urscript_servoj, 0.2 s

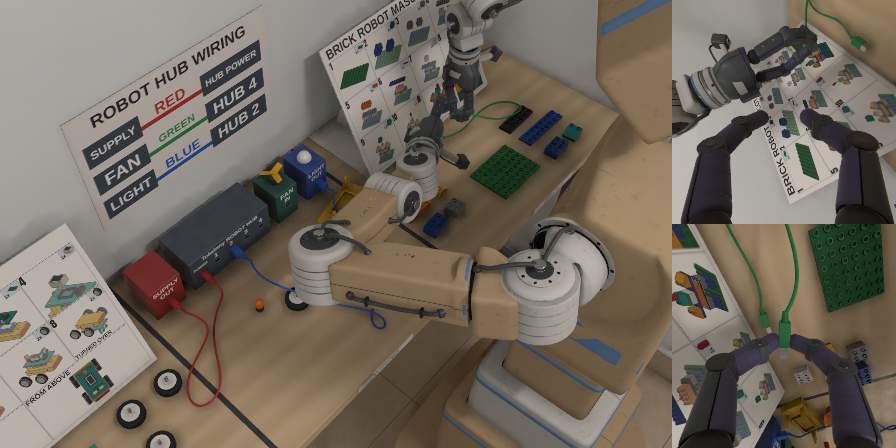R joints 111 15 -118 85 -71 21 4, 440 -200 122, -2 -3 -100, -89 45 0, 6, tips 0 -11 146, 0 11 146. L joints 79 26 -102 113 3 -28 61, 430 -81 212, 46 -85 -27, 14 37 -92, 31, tips 0 24 146, 0 -24 146. Torso joints 486. Base. Camera -92 805 1152, 40 -47 -78, -76 -65 -1
servoj([1.9355, 0.2695, -2.0672, 1.4808, -1.2360, 0.3610, 0.0770]) # right
rq_move(243) # right
set_thumb([0.000, -0.011, 0.146]) # right
set_index([0.000, 0.011, 0.146]) # right
servoj([1.3804, 0.4472, -1.7878, 1.9756, 0.0601, -0.4925, 1.0654]) # left
rq_move(192) # left
set_thumb([0.000, 0.024, 0.146]) # left
set_index([0.000, -0.024, 0.146]) # left
set_torso([0.486])
set_base([0.000, 0.000, 0.0000])

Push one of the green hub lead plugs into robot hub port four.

servoj([1.9432, 0.3768, -2.0135, 1.4950, -1.2311, 0.3927, 0.2952]) # right
rq_move(255) # right
set_thumb([0.000, 0.000, 0.141]) # right
set_index([0.000, -0.006, 0.138]) # right
servoj([1.3748, 0.3925, -1.7832, 1.9487, 0.0579, -0.5222, 1.0706]) # left
rq_move(191) # left
set_base([0.000, 0.000, -0.0005])
